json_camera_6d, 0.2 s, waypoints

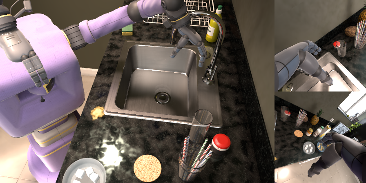R -280 -59 607, 1 66 75, 60 60 -53, 83, tips 17 -11 104, 26 92 107, 7 92 107. L 177 -118 794, -14 80 58, -95 -27 15, 83, tips 17 11 104, 26 -92 106, 7 -92 106. Camera 1700, -1 -66 -75
{"right": {"position": [-0.280, -0.059, 0.607], "rotation": [0.802, -0.454, 0.388, 0.597, 0.602, -0.530], "gripper": 0.083, "thumb": [0.017, -0.011, 0.104], "index": [0.026, 0.092, 0.107], "middle": [0.007, 0.092, 0.107]}, "left": {"position": [0.177, -0.118, 0.794], "rotation": [-0.281, 0.528, -0.801, -0.950, -0.274, 0.152], "gripper": 0.083, "thumb": [0.017, 0.011, 0.104], "index": [0.026, -0.092, 0.106], "middle": [0.007, -0.092, 0.106]}}

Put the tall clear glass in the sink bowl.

{"right": {"position": [-0.279, -0.059, 0.607], "rotation": [0.802, -0.455, 0.388, 0.598, 0.602, -0.530], "gripper": 0.083, "thumb": [0.017, -0.011, 0.104], "index": [0.026, 0.092, 0.107], "middle": [0.007, 0.092, 0.107]}, "left": {"position": [0.192, -0.069, 0.782], "rotation": [-0.178, 0.529, -0.830, -0.975, -0.208, 0.076], "gripper": 0.083, "thumb": [0.017, 0.011, 0.104], "index": [0.026, -0.092, 0.107], "middle": [0.007, -0.092, 0.107]}}
